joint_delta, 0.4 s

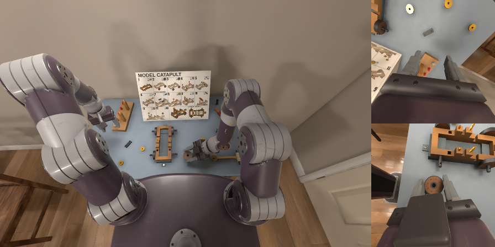R joints -5 41 41 111 104 47 146, 296 -10 48, -3 71 -71, 95 25 21, 48. L joints 29 28 16 103 1 34 -8, 399 375 171, 0 -1 -100, -36 93 -1, 60. Torso joints 746. Base. Head 0 57. Camera 12 1 808, 54 0 -84, 0 -100 0

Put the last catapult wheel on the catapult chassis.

R491448552469478494227490
